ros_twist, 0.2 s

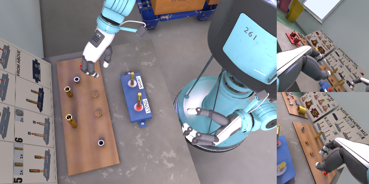R 530 -293 103, 1 0 -100, 100 1 1, 28, tips 15 25 124, 24 68 125, 6 68 125. L 459 9 123, 43 -91 0, -91 -43 0, 31, tips 15 -23 124, 21 -70 125, 4 -70 125. Base. Camera 722 67 720, -32 -32 -89, -74 68 3

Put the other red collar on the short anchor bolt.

right_twist: {linear: {x: 0.037, y: -0.221, z: -0.086}, angular: {x: 0.02, y: 0.05, z: -0.33}}
right_gripper: {position: 0.028}
right_thumb: {thumb_x: 0.000, thumb_y: 0.000, thumb_z: 0.000}
right_index: {index_x: 0.000, index_y: 0.000, index_z: 0.000}
right_middle: {middle_x: 0.000, middle_y: 0.000, middle_z: 0.000}
left_twist: {linear: {x: 0.000, y: 0.000, z: 0.000}, angular: {x: 0.00, y: 0.00, z: 0.00}}
left_gripper: {position: 0.032}
left_thumb: {thumb_x: 0.000, thumb_y: 0.000, thumb_z: 0.000}
left_index: {index_x: 0.000, index_y: 0.000, index_z: 0.000}
left_middle: {middle_x: 0.000, middle_y: 0.000, middle_z: 0.000}
cmd_vel: {linear: {x: 0.000, y: 0.000}, angular: {z: 0.00}}
